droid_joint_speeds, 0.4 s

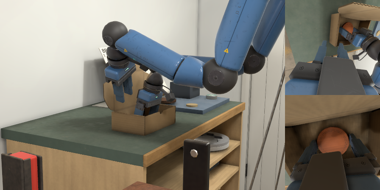R joints -29 17 77 -8 -81 31, 543 3 18, 26 -1 -97, -4 -100 0, 94. L joints 9 11 105 31 -107 -3, 518 177 148, 17 -47 -87, -13 -88 46, 34. Torso joints 801. Base. Camera -188 1291 371, 49 -86 -17, -87 -50 1

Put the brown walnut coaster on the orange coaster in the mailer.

[0.00, 0.00, 0.27, 0.00, -0.26, -0.03, 0.00, 0.00, 0.00, 0.01, 0.00, 0.00, 0.00, 0.64, 0.000, 0.000, 0.000, 0.000]
